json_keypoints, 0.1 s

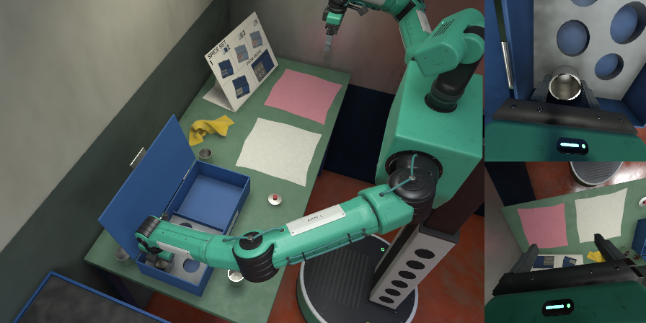R 413 -405 1288, 0 0 -100, 0 100 0, 110. L 715 476 911, -1 1 -100, -100 0 1, 55. Base. Camera 261 881 2135, 23 -58 -78, -93 -36 -1
{"right": {"points": [412.9, -404.9, 1408.1, 412.6, -469.7, 1288.0, 412.7, -339.7, 1288.2]}, "left": {"points": [716.1, 475.2, 1030.8, 677.8, 476.0, 911.0, 752.7, 475.7, 910.5]}, "base": [0.0, 0.0, 0.000]}

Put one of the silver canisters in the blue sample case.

{"right": {"points": [413.0, -404.8, 1408.0, 412.7, -469.6, 1288.0, 412.8, -339.6, 1288.1]}, "left": {"points": [716.2, 475.3, 1024.7, 681.1, 476.2, 904.9, 750.1, 475.9, 904.5]}, "base": [0.0, -0.1, 0.000]}
